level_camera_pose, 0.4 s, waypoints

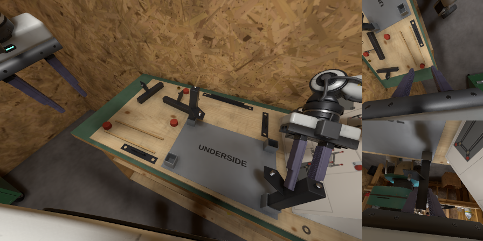R 277 336 85, -33 57 -75, 91 -1 -41, 30. L -290 222 268, -4 97 25, -60 18 -78, 54. Base. Head 9 49. Camera 507, 0 75 66, 100 0 0
R569584271467557425591499459030 L428556317496597525440518422054 B500500500 E500500

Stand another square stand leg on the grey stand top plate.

R569585271467557425591499459000 L427556317
